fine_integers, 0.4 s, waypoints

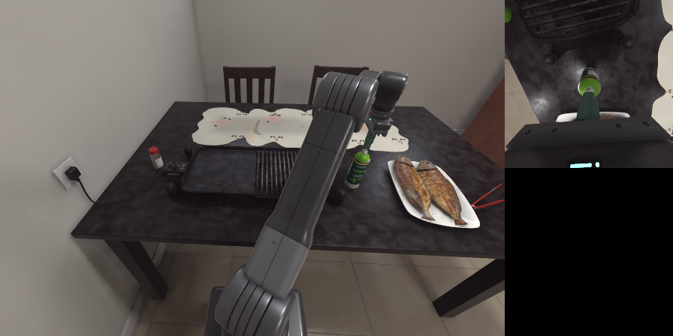R 607 -407 208, 0 0 -100, 99 -12 0, 0. Base. Head 2 40. Camera -83 1 671, 76 3 -65, 3 -100 0
60673,-40745,20830,-23519,-20791,4,0,0,0,0,319,7016

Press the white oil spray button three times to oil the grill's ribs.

60676,-40752,19983,-23520,-20791,3,34,9,2,-2,291,7008
